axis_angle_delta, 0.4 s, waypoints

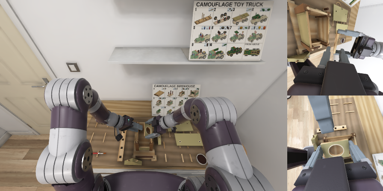R 385 -18 230, 9 67 -74, 99 1 13, 82. L 373 39 265, 10 -74 -66, -10 -67 73, 30. Base. Camera 25 2 867, 73 1 -69, 2 -100 0

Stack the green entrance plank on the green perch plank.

right position: 0.0 0.0 0.0; rotation: -0.49 -0.62 0.61 0.1; gripper: 7.2
left position: 0.6 -3.9 -3.1; rotation: 0.06 0.99 -0.12 0.6
base: 0.0 0.0 0.0
